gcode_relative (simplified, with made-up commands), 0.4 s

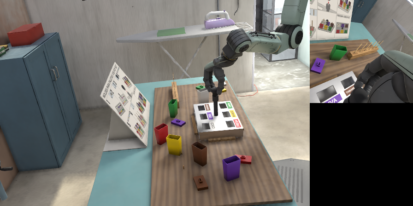R 398 331 185, 0 0 -100, 79 -62 0, 30, tips 20 31 148, 31 80 150, 8 80 150, -14 52 67. Base. Camera 102 1487 724, 41 -80 -44, -91 -40 -12

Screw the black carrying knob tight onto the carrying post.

G91 G1 X0.0 Y0.0 Z0.0 A0.0 B0.0 C4.3 S32.9
M100 (thumb) -0.8 -10.1 2.1
M100 (index) 1.0 7.2 1.5
M100 (middle) 0.0 5.6 1.6
